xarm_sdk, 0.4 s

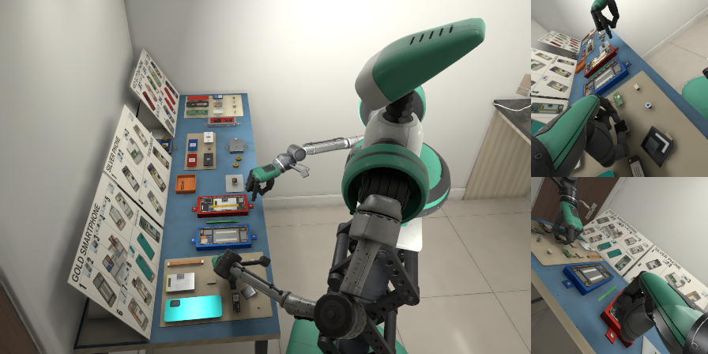R 418 -103 924, 31 31 -90, 65 62 44, 0, tips 21 44 80, 18 48 125, 6 44 74, -10 40 66, -22 39 59. L 392 220 864, -1 0 -100, -41 91 0, 10, tips 17 -29 107, 18 -63 108, 7 -44 67, -10 -41 60, -21 -40 55. Base. Camera 88 1031 1941, 19 -76 -62, -97 -26 2
right.set_servo_cartesian([417.6, -103.2, 923.9, 154.1, -0.3, 133.9])
right.set_gripper_position(0)
right.move_thumb(20.9, 44.0, 80.2)
right.move_index(17.5, 47.9, 124.6)
right.move_middle(5.7, 43.7, 74.2)
right.move_ring(-10.1, 39.9, 66.5)
right.move_little(-22.2, 39.0, 59.4)
left.set_servo_cartesian([392.4, 219.6, 864.1, -179.9, -0.4, -155.9])
left.set_gripper_position(86)
left.move_thumb(17.4, -28.9, 107.0)
left.move_index(17.9, -63.4, 108.3)
left.move_middle(6.7, -43.6, 67.4)
left.move_ring(-10.0, -40.8, 60.3)
left.move_little(-21.1, -40.1, 54.7)
base.move(0.0, 0.0, 0.0)

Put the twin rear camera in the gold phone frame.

right.set_servo_cartesian([417.6, -103.2, 924.0, 154.1, -0.3, 133.9])
right.move_thumb(20.9, 43.9, 79.9)
right.move_index(17.5, 47.8, 124.6)
right.move_middle(5.7, 43.7, 74.1)
right.move_ring(-10.1, 39.9, 66.6)
right.move_little(-22.1, 39.0, 59.3)
left.set_servo_cartesian([428.6, 178.6, 885.6, -179.9, -1.4, -156.4])
left.set_gripper_position(0)
left.move_thumb(18.2, -32.5, 105.7)
left.move_index(18.6, -59.2, 106.4)
left.move_middle(6.7, -43.6, 67.1)
left.move_ring(-10.4, -41.2, 59.9)
left.move_little(-20.7, -40.2, 54.3)
base.move(0.0, -0.1, 0.0)
